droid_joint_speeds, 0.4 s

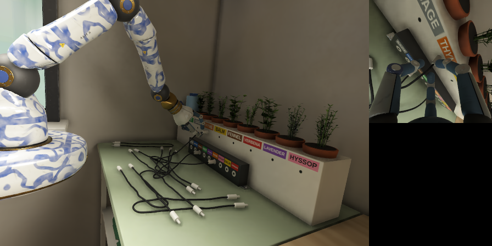R joints 11 44 31 110 41 -30 13, 681 117 132, 77 6 -63, 36 -86 37, 27, tips 0 -23 146, 18 10 146, -18 11 146. Torso joints 510. Base. Camera 214 -676 321, 44 88 -17, 90 -43 8

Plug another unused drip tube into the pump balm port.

[-0.06, -0.39, -0.07, 0.42, 0.53, -0.10, 0.05, 0.82, 0.000, 0.000, 0.000, 0.000, 0.000, 0.000, 0.004, -0.001, -0.001, 0.000, 0.000, 0.000, 0.000]
